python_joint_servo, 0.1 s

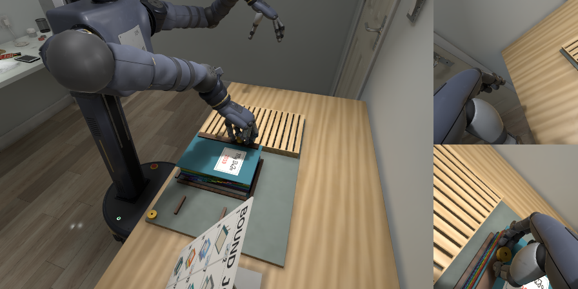R joints 113 40 -126 119 54 -57 90, 523 -142 95, 0 0 -100, 100 7 0, 27, tips 15 26 124, 24 68 126, 7 68 126, -10 41 64, -22 40 58. L joints 59 62 -30 116 65 -97 37, 513 325 249, 0 0 -100, -100 0 0, 96, tips 15 12 123, 21 -106 124, 4 -106 125, -12 -107 122, -28 -104 102. Torso joints 634. Base. Camera 634 -723 578, -23 72 -65, 96 29 -2
right.servo_j([1.973, 0.693, -2.202, 2.081, 0.945, -0.988, 1.577])
right.gripper.move(0.027)
right.move_thumb(0.015, 0.026, 0.124)
right.move_index(0.024, 0.068, 0.126)
right.move_middle(0.007, 0.068, 0.126)
right.move_ring(-0.010, 0.041, 0.064)
right.move_little(-0.022, 0.040, 0.058)
left.servo_j([1.038, 1.076, -0.521, 2.020, 1.127, -1.696, 0.644])
left.gripper.move(0.096)
left.move_thumb(0.015, 0.012, 0.123)
left.move_index(0.021, -0.106, 0.124)
left.move_middle(0.004, -0.106, 0.125)
left.move_ring(-0.012, -0.107, 0.122)
left.move_little(-0.028, -0.104, 0.102)
torso.move(0.634)
base.move(0.000, 0.000, 0.000)

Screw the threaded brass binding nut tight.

right.servo_j([2.019, 0.765, -2.278, 2.036, 1.063, -0.666, 1.091])
right.move_thumb(0.015, 0.027, 0.124)
right.move_index(0.023, 0.068, 0.126)
right.move_ring(-0.010, 0.041, 0.065)
right.move_little(-0.021, 0.040, 0.059)
left.servo_j([1.032, 1.080, -0.520, 2.020, 1.126, -1.690, 0.643])
torso.move(0.635)
